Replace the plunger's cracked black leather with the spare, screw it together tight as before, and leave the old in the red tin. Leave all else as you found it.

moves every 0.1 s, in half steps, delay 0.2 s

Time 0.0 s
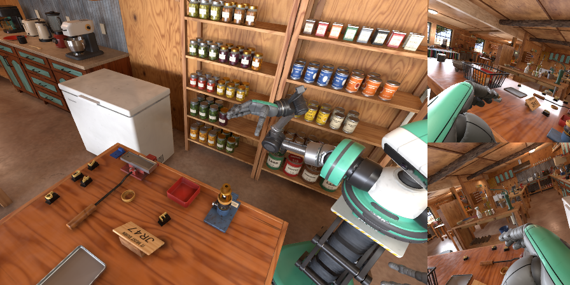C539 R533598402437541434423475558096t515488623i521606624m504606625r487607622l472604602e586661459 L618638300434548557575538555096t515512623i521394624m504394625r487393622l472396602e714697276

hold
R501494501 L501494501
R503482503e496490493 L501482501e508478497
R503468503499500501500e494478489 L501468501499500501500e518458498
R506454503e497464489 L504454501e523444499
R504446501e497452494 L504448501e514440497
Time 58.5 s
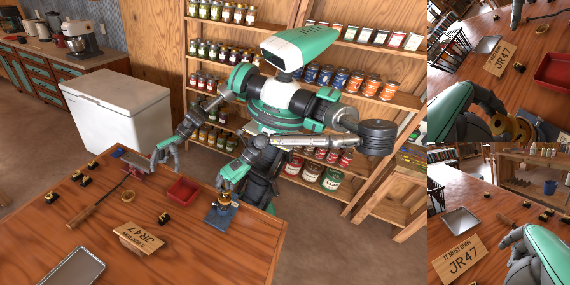C539 R463645389501578437400500498048t515504625i515590626m506543574r490540566l479539560e488652493 L523656380500600500584500555021t515471624i524435625m506435625r490458556l478458551e625588375

L500496503499380499500e394488532
L500496503501380499500
L500498503501382499500e401510539
L500498503501382499500
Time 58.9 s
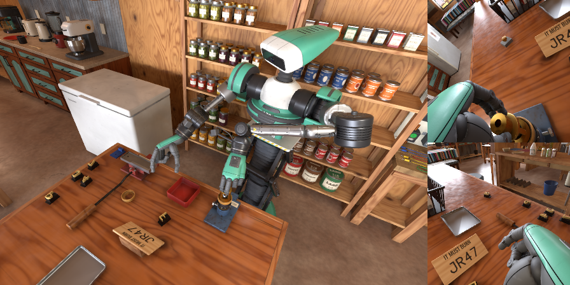C539 R463645389501578438400500498048t515504625i515590626m506543574r490540566l479539560e488652493 L523656380499600500529500596021t515471624i524435625m506435625r490458556l478458551e607585379

L500498503501380499500
L502498504503380497500i497512496r500499500e429524541
L502498504501400499500e443506540
L502496504500434500500e466492531
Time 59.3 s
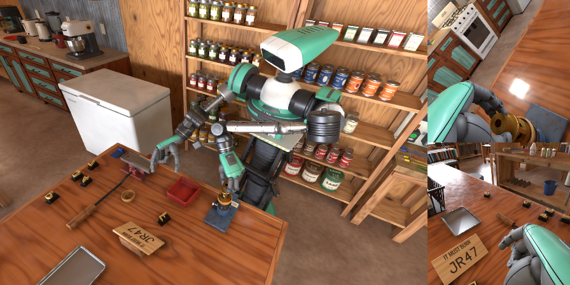C539 R463645389501578437400500498048t515504625i515590626m506543574r490540566l479539560e488652493 L523655380499600499441500581021t516471624i524435625m506436624r490458556l478458551e589589386

L501494501501462501500
L501492501501472501500
L500492500500472500500e488502510
L500492500500472500500t501478493e486492515
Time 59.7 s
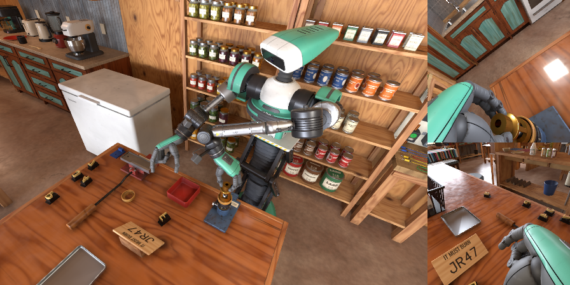C539 R463645389501578438400500498048t515504625i515590626m506543574r490540566l479539560e488652493 L523655380500600500409500542021t517472624i523435625m506436624r490457556l478458551e581590392

L500490500500478500500e493488513
L501488501
L501490501
L501490501500500500500
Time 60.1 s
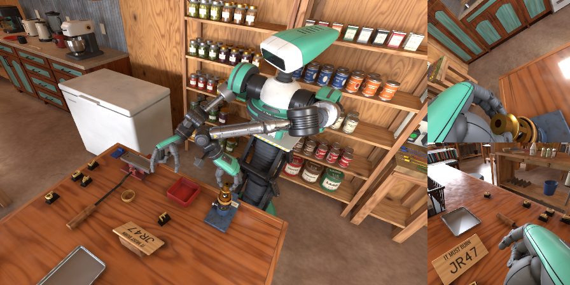C539 R463645388501578437400500498048t515504625i515590626m506543574r490540566l479539560e488652493 L523654380500600500403500524021t517472624i523435625m506436624r490457556l478458551e579589394

Lt500478492i499512496m500508497
L500496500
hold
hold
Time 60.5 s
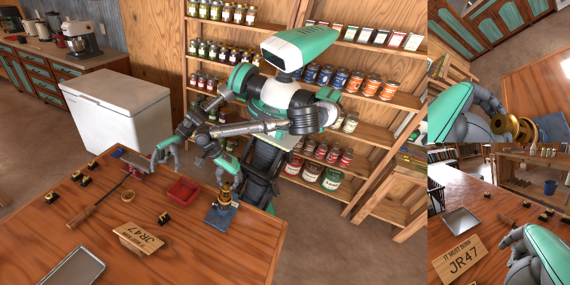C539 R463645389501578437400500498048t515504625i515590626m506543574r490540566l479539560e488652493 L523653380500600500402500521021t516472624i523435625m506436624r490457556l478458551e579589395

L500494500
hold
L501488499500504500500
L501484499500508500500
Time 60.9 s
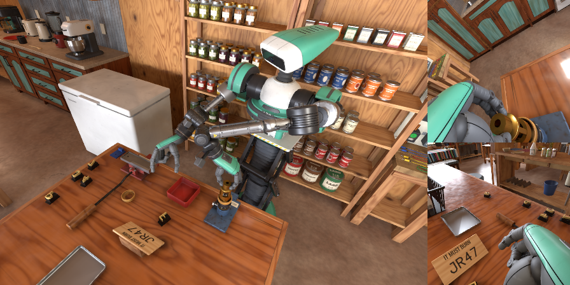C539 R463645389501578437400500498048t515504625i515590626m506543574r490540566l479539560e488652493 L523653380500600500402500521021t515471624i524435625m506435625r490457556l478458551e579589395

L500476500500516500500
L501472501500524500500
L501464499500534500500
L503460494499542501500
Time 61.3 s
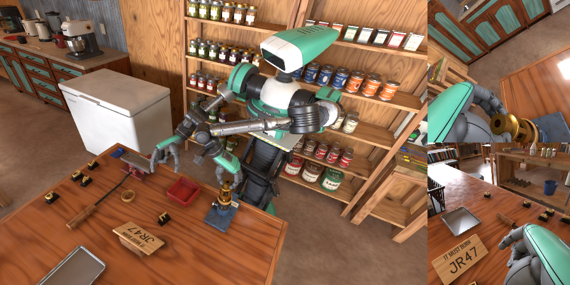C539 R463645389501578437400500498048t515504625i515590626m506543574r490540566l479539560e488652493 L523651380500600500404500527021t515471624i524435625m506435625r490457556l478458551e579587395

L505466486500550500500
L508474477500556500500e539464487
L512488467499564499500e546466483
L513498460497570500500e556472476
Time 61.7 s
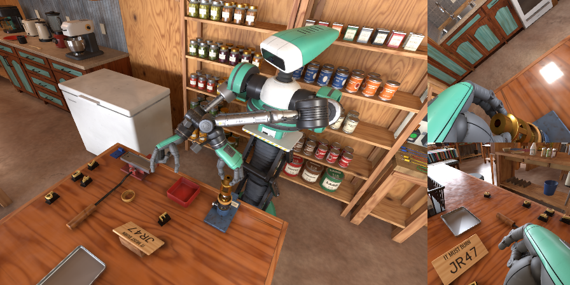C539 R463645389501578437400500498048t515504625i515590626m506543574r490540566l479539560e488652493 L523644378500600500415500553021t515471624i524435625m506435625r490457556l478458551e584581393

L514514456499572499500e563486468
L514528456500574500500e565496465
L514544456499574499500t502479493m500510496e567506464
L514552456499572499500e565512465
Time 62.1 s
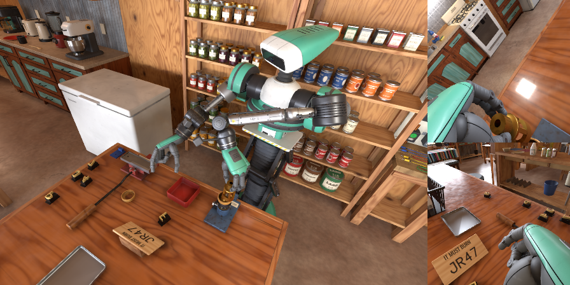C539 R463645389501578437400500498048t515504625i515590626m506543574r490540566l479539560e488652493 L525644371500600500448500586021t515471624i524435625m506435625r490457556l478458551e595576389

L514560456500572500500e567518467
L514560456500572500500
L514562456499574501500e574544465
L514562456499572501500e575554466
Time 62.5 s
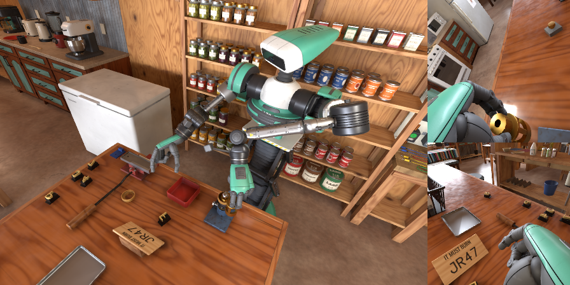C539 R463645389501578437400500498048t515504625i515590626m506543574r490540566l479539560e488652493 L528655361501600500497500600021t515471624i524435625m507435625r490457556l478458551e608578382

L516564457500568500500e570568469
L513560460500562500500e557566477
L510558469499548501500e538550486
L508552477499534501500
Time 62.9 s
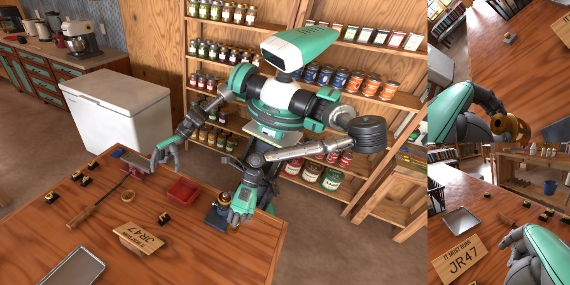C539 R463645389501578437400500498048t515504625i515590626m506543574r490540566l479539560e488652493 L530668353501600500546500589021t515471624i524435625m507435625r490457556l478458551e622588375

L504542490499518501500
L501532496
L500518500t503479493i498512496m499510496
L500508500
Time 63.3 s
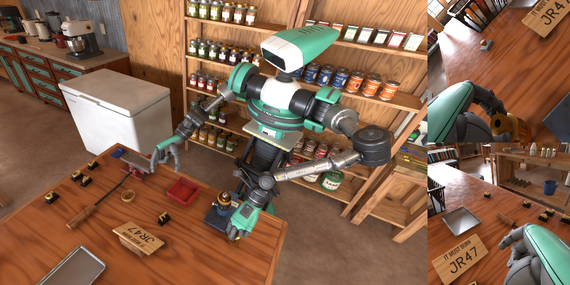C539 R463645388501578437400500498048t515504625i515590626m506543574r490540566l479539560e488652494 L532679348501600499568500574021t515471624i524435625m507435625r490457556l478458551e627596373

hold
hold
L500500500
hold
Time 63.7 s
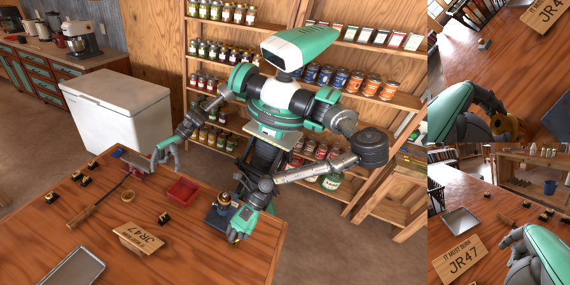C539 R463645389501578437400500498048t515504625i515590626m506543574r490540566l479539560e488652494 L532681348500600499568501574021t515471624i524435625m506436625r490457556l478458551e626598373

hold
L500502500t501489497i499506498m500505498
Lt500499500i500501500m500501500
Lt500501500i500499500m500499500
Lt500501500i500498500m500498500
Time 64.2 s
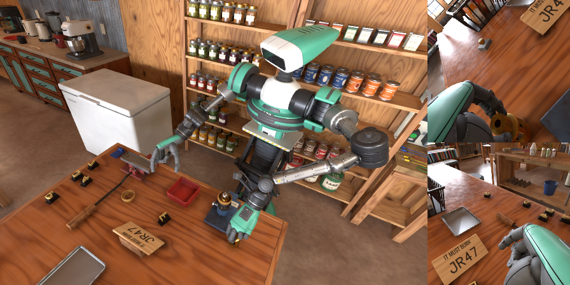C539 R463645389501578437400500498048t515504625i515590626m506543574r490540566l479539560e488652494 L532682348500600499568501574021t515472624i524435625m506436625r490457556l478458551e626598373

Lt500501500i500498500m500497500
Lt500502500i500497500m500497500
Lt500509500i500492500m500491500r500502503l501502502
Lt500509500i500491500m500490500r500503504l500501503
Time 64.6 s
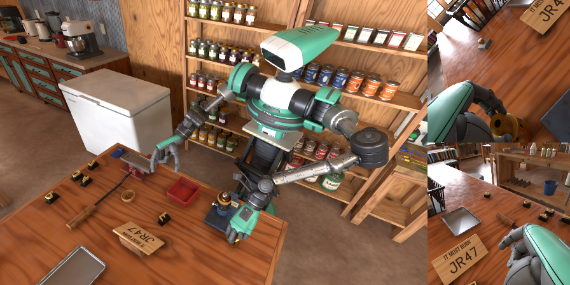C539 R463645389501578437400500498048t515504625i515590626m506543574r490540566l479539560e488652494 L532682348500600499567501574026t515474624i524433625m506434625r490457556l478458551e626598373

Li500493500r500502507l500502506
Ll500501504
Lr500500504
Lr500500502l501500502
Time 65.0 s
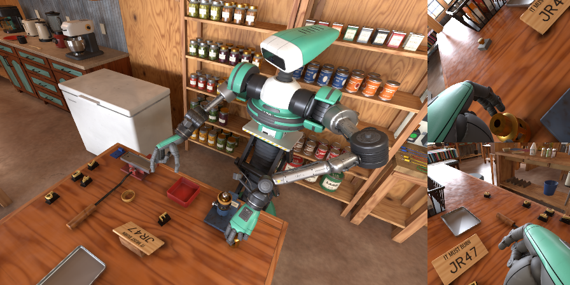C539 R463645389501578437400500498048t515504625i515590626m506543574r490540566l479539560e488652494 L532682348500600499567501574044t515483624i524424625m506424625r490460561l478460554e626598373

Lr500500502
Ll500500502
R506500500 L501496501
R517504502500496500500 L501488501l500500501
R538510503501492499500 L501476499
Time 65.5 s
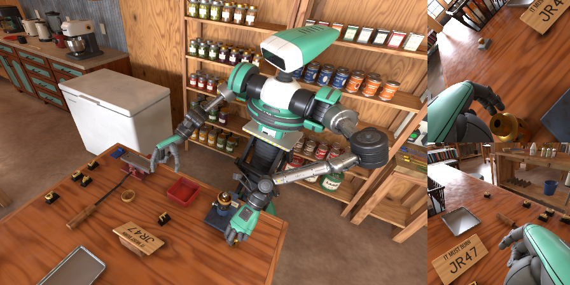C539 R463645389501578437400500498048t515504625i515590626m506543574r490540566l479539560e488652494 L532682348500600499567501574046t515484624i524423625m506423625r490460565l479461558e626598373

R560514504501486499500 L501460496499500501500
R579520503500482500500 L501444487495500506500e519478504
R595524504500478500500 L502430472486498512500e528476505
R603526504500476500500 L504420455478496518500e537484504
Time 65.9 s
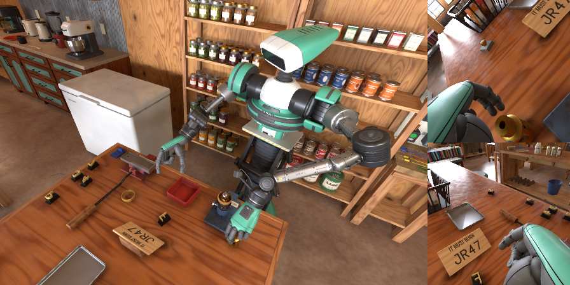C539 R468646389504578438400500494048t515504625i515590626m506543574r490540566l479539560e489654495 L532679348500600499567501574046t515484624i524423625m506423625r490460566l478461559e628596373

R606524504500476500500 L507414440471494525500e543494504
R606526504500476500500 L506414432467494529500e543500504
R606526504501476499500 L505412428466494531500e540504504
R601526504501476499500 L505414431466492528500e533508503
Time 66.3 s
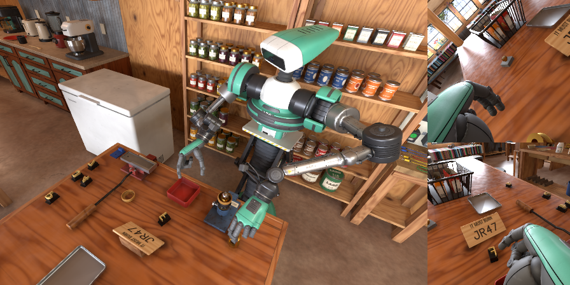C539 R490652390514578439403499477048t515504625i515590626m506543574r490540566l479539560e493659497 L532662339489598485564519574046t515484624i524423625m506423625r490460566l478461559e634593374

R589524504501478499500 L505422436468492525500e526512502
R571516503500482500500 L503436448474494522500e518512501
R550512503500488500500 L503458462482496516500e508510500
R528506502 L501476479489498509500
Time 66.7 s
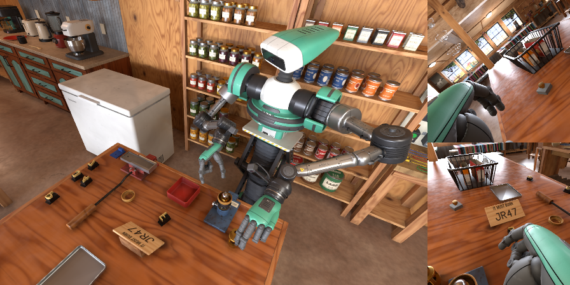C539 R509657390522579442407500464048t515504625i515590626m506543574r490540566l479539560e497662498 L532647326473589464556545570046t515484624i524423625m506423625r490460566l478461559e641594375

L500490492
hold
hold
R500500500
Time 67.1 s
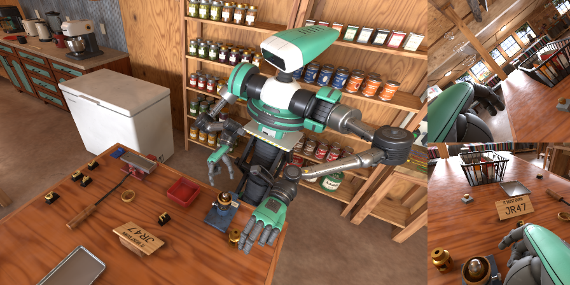C539 R518659391526579444410500457048t515504625i515590626m506543574r490540566l479539560e499664497 L532638318465582454549558565046t515484624i524423625m506423625r490460566l478461559e643595375

R501500499
R501506493
R501512487
R502522477
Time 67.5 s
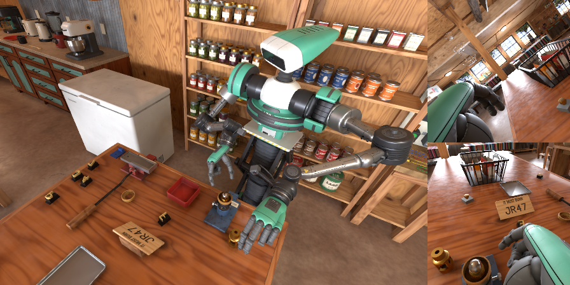C539 R518659391526579444410500457048t515504625i515590626m506543574r490540566l479539560e499664497 L532638318466582454549558565046t515484624i524423625m506423625r490460566l478461559e643595375

R506530470
R507538466
R510542466
R510536471e508502488
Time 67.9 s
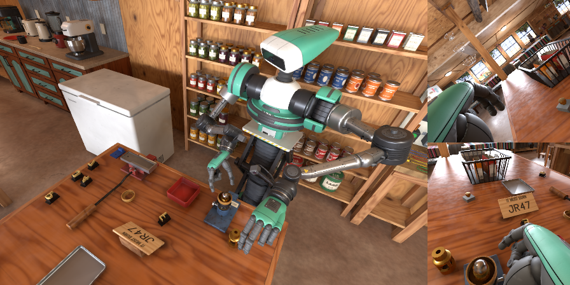C539 R518663386526579444410500457048t515504625i515590626m506543574r490540566l479539560e500664496 L532638318466582454549558565046t515484624i524423625m506423625r490460566l478461559e643595375

R508528480
R505516489
R504510493
R503504497
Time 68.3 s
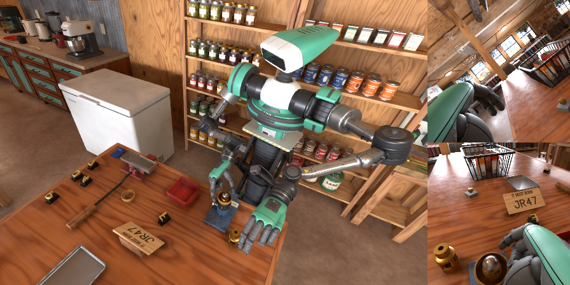C539 R520670381526579444410500457048t515504625i515590626m506543574r490540566l479539560e502665493 L532638318466582454549558565046t515484624i524423625m506423625r490460566l478461559e643595375

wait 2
Rt500502500i500499500
Rt500507500i500493500
Rt500511500i500490500
Rt500510500i500490500
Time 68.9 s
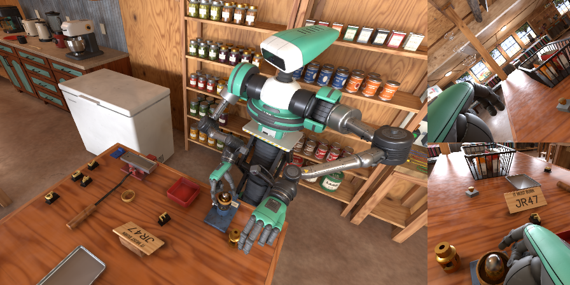C539 R521672379526579444410500457047t515504625i515590626m506543574r490540566l479539560e503665493 L532638318466582454549558565046t515484624i524423625m506423625r490460566l478461559e643595375

Rt500510500i500490500
Rt500499500i500499500
Rt500503499i500495499m500500499r500500498l500500499
Rt500506499i501493499m500500497r500500497l501500497
Rt500508499r500500497
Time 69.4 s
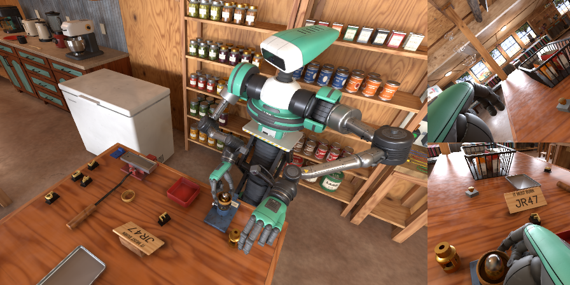C539 R521672380526579444410500457034t515513625i515580626m506543574r490540566l479539560e503665493 L532638318466582454549558565046t515484624i524423625m506423625r490460566l478461559e643595375

R500494500t500511499i500491499m500500497r500500497l501501497
R500488500i500491499m500500497r500500497
R500476500m500500497r500500497l500500498
R500468500t501510499m500500497r500500497l500500498
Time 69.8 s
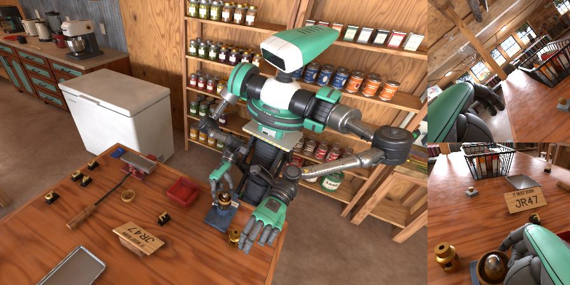C539 R521671380526579444410500457033t515513624i515579625m506543570r490540562l479540556e503665493 L532638318466582454549558565046t515484624i524423625m506423625r490460566l478461559e643595375

R499458499
R496454496m500500497r500501497l500501498
R484454485500498500500
R467462471
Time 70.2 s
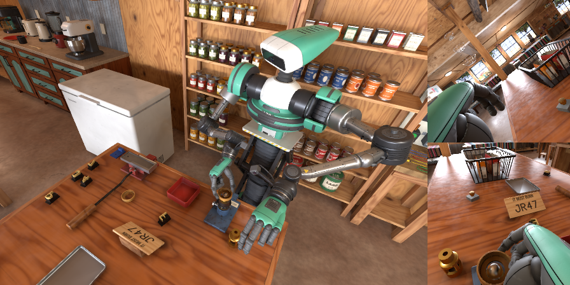C539 R520665379526579444410500457033t515513624i515579625m506543567r490540559l479540554e503664490 L532638318466582454549558565046t515484624i524423625m506423625r490460566l478461559e643595375

R445480454t500509499m500501498r499501499l500501498e485472472
R432500441500498500500e485472472
R429524439e491478478
R433546443500498500500m500501499r500502499
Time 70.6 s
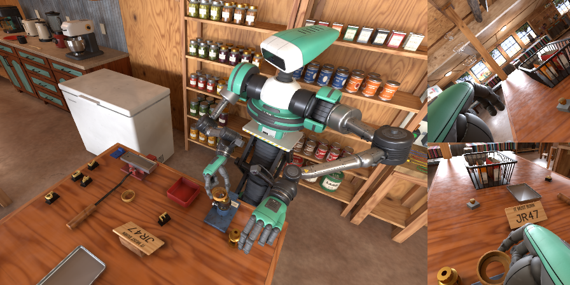C539 R513659373527579445410500456033t515513624i515579625m506544564r490541557l478541551e501660485 L532638318466582454549558565046t515484624i524423625m506423625r490460566l478461559e643595375

R443568452
R449582458
R456590462499498501500
R458588463
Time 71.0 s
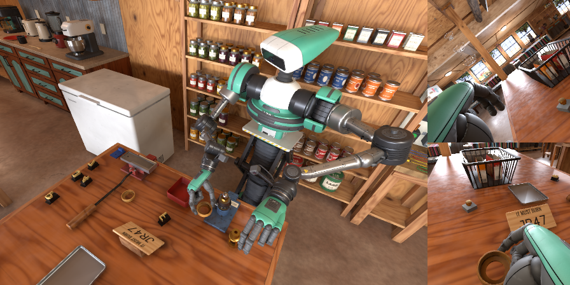C539 R500669362528579446411501455034t515513624i515579625m506545563r490543556l478542551e500657481 L532638318466582454549558565046t515484624i524423625m506423625r490460566l478461559e643595375

R464586471
R474578478e512498487
R484566488
R494548495
